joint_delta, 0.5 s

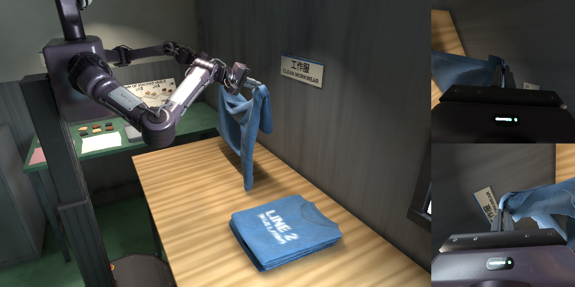R joints 47 54 -38 112 -37 -51 16, 665 -226 521, 92 2 -39, -38 25 -89, 3. L joints 66 58 -63 100 -36 -40 -1, 702 263 484, 88 0 -48, 47 -19 86, 5. Torso joints 945. Base. Camera 98 -1240 842, 31 84 -44, 92 -38 -6

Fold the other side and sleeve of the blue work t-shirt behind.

R558488457438493527363498 L467580540531553534568498 B500500500
